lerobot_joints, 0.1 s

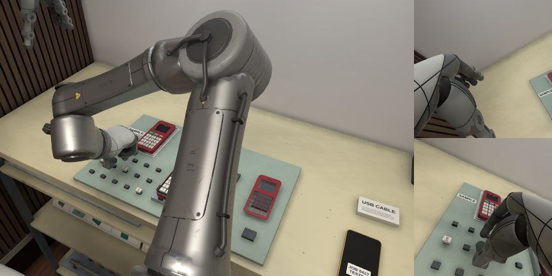R joints 122 26 -99 108 -109 73 -47, 524 96 46, 15 18 -97, 96 -27 10, 0, tips 18 39 122, 19 63 124, 7 47 80, -10 43 72. L joints 87 68 -34 113 83 -108 60, 595 263 323, 0 0 -100, -100 0 0, 104, tips 9 10 133, 25 -112 135, 7 -113 135, -11 -113 131. Torso joints 554. Camera 25 -299 628, 73 23 -65, 32 -95 2
{"right_j1.pos": 121.5, "right_j2.pos": 26.3, "right_j3.pos": -98.6, "right_j4.pos": 108.4, "right_j5.pos": -109.1, "right_j6.pos": 73.3, "right_j7.pos": -47.2, "right_grip.pos": 0, "right_thumb_x.pos": 17.7, "right_thumb_y.pos": 39.0, "right_thumb_z.pos": 122.5, "right_index_x.pos": 18.9, "right_index_y.pos": 63.4, "right_index_z.pos": 124.1, "right_middle_x.pos": 6.6, "right_middle_y.pos": 47.3, "right_middle_z.pos": 80.2, "right_ring_x.pos": -10.4, "right_ring_y.pos": 43.3, "right_ring_z.pos": 71.5, "left_j1.pos": 86.8, "left_j2.pos": 68.2, "left_j3.pos": -34.4, "left_j4.pos": 113.4, "left_j5.pos": 83.2, "left_j6.pos": -107.6, "left_j7.pos": 60.2, "left_grip.pos": 100, "left_thumb_x.pos": 8.8, "left_thumb_y.pos": 9.9, "left_thumb_z.pos": 133.1, "left_index_x.pos": 24.9, "left_index_y.pos": -112.5, "left_index_z.pos": 134.8, "left_middle_x.pos": 6.5, "left_middle_y.pos": -112.6, "left_middle_z.pos": 135.3, "left_ring_x.pos": -11.3, "left_ring_y.pos": -113.2, "left_ring_z.pos": 131.3, "t1.pos": 554.3}

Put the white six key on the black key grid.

{"right_j1.pos": 121.6, "right_j2.pos": 22.5, "right_j3.pos": -97.6, "right_j4.pos": 104.3, "right_j5.pos": -109.0, "right_j6.pos": 73.9, "right_j7.pos": -47.2, "right_grip.pos": 1, "right_thumb_x.pos": 17.9, "right_thumb_y.pos": 38.9, "right_thumb_z.pos": 122.5, "right_index_x.pos": 18.8, "right_index_y.pos": 63.3, "right_index_z.pos": 124.0, "right_middle_x.pos": 6.5, "right_middle_y.pos": 47.5, "right_middle_z.pos": 80.3, "right_ring_x.pos": -10.4, "right_ring_y.pos": 43.3, "right_ring_z.pos": 70.8, "left_j1.pos": 86.8, "left_j2.pos": 68.2, "left_j3.pos": -34.4, "left_j4.pos": 113.4, "left_j5.pos": 83.2, "left_j6.pos": -107.6, "left_j7.pos": 60.2, "left_grip.pos": 100, "left_thumb_x.pos": 8.8, "left_thumb_y.pos": 9.9, "left_thumb_z.pos": 133.1, "left_index_x.pos": 24.9, "left_index_y.pos": -112.5, "left_index_z.pos": 134.8, "left_middle_x.pos": 6.5, "left_middle_y.pos": -112.6, "left_middle_z.pos": 135.3, "left_ring_x.pos": -11.3, "left_ring_y.pos": -113.2, "left_ring_z.pos": 131.3, "t1.pos": 554.4}
